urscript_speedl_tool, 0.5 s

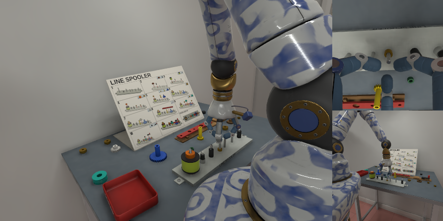R 164 328 565, -1 100 3, -99 -1 -12, 21, tips 0 -19 132, 16 9 132, -16 8 132. Base. Camera 1185, -3 35 94, 100 8 0

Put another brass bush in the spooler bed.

speedl(in_tool([-0.135, -0.106, -0.024, 0.02, 0.00, 0.24]), a=5)
rq_move(206)
set_thumb([0.000, -0.005, 0.000])
set_index([0.005, 0.002, 0.002])
set_middle([-0.004, 0.003, 0.000])
set_base([0.000, 0.000, 0.000])
